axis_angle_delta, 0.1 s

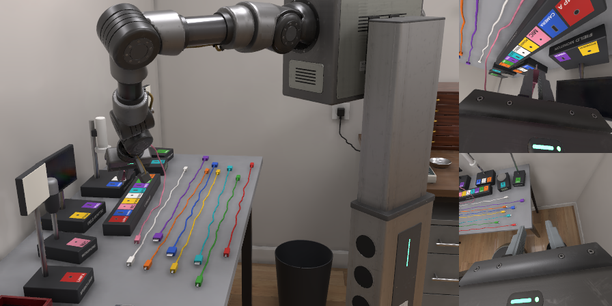R 538 -270 348, 46 54 -71, 77 -64 0, 40. L 386 530 135, 67 -14 -73, 23 97 3, 12. Base. Camera -849 1115 625, 75 -58 -31, -62 -79 -2

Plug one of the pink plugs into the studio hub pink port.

right position: 0.1 0.0 0.0
left position: -0.1 0.0 -4.1; rotation: -0.41 0.42 0.81 3.1; gripper: 0.0
base: 0.0 0.0 0.0
